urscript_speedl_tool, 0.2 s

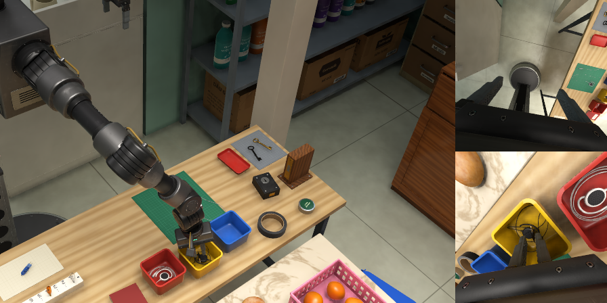R 69 1618 1176, 21 98 7, -96 22 -20, 18. L -265 1198 1831, 0 100 0, 64 0 -77, 110. Camera 1673, 7 70 71, 100 -10 0

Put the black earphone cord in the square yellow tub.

speedl(in_tool([-0.001, -0.017, -0.136, 0.00, 0.00, 0.00]), a=5) # right
rq_move(213) # right
speedl(in_tool([0.000, 0.000, 0.000, 0.00, 0.00, 0.00]), a=5) # left
rq_move(0) # left
